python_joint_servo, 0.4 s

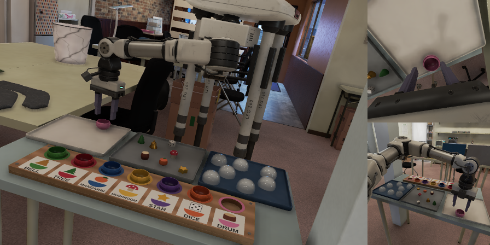R joints -28 103 94 116 -100 -81 -87, 617 -223 62, 0 0 -100, 0 -100 0, 56. Torso joints 512. Base. Camera 1405 417 411, -87 -38 -32, -45 88 17
arm.servo_j([-0.480, 1.796, 1.635, 2.032, -1.748, -1.418, -1.527])
arm.gripper.move(0.056)
torso.move(0.512)
base.move(0.000, 0.000, 0.000)

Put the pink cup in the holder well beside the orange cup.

arm.servo_j([-0.458, 1.787, 1.648, 2.027, -1.736, -1.408, -1.544])
